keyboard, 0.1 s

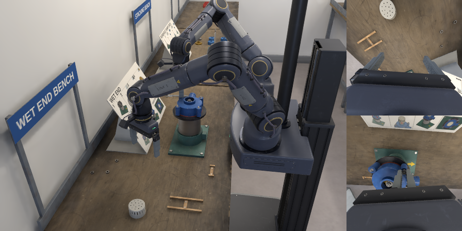R 16 667 1282, 0 100 0, 4 0 100, 12. L -124 706 945, 0 100 0, -73 0 68, 110. Base. Camera 888, -2 52 85, 100 3 0

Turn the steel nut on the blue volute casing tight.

R> e12 x11
